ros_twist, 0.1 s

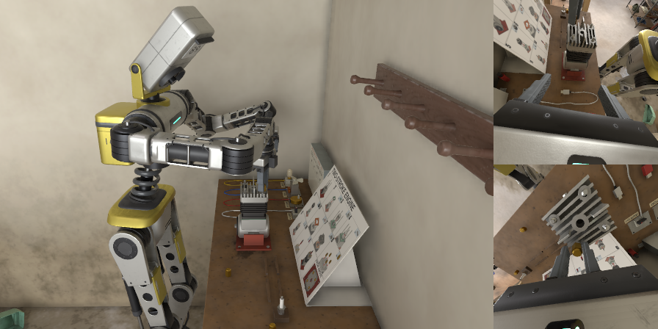R 386 48 225, 1 0 -100, 26 96 0, 25. L 353 281 250, -1 -77 -64, -100 1 0, 90. Base. Camera 522 -1214 830, -14 91 -38, 99 15 1

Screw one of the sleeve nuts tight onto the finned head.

right_twist: {linear: {x: -0.007, y: 0.000, z: 0.000}, angular: {x: -0.01, y: -0.01, z: 0.23}}
right_gripper: {position: 0.025}
left_twist: {linear: {x: 0.000, y: 0.000, z: 0.000}, angular: {x: 0.00, y: 0.00, z: 0.00}}
left_gripper: {position: 0.090}
cmd_vel: {linear: {x: 0.000, y: 0.000}, angular: {z: 0.00}}
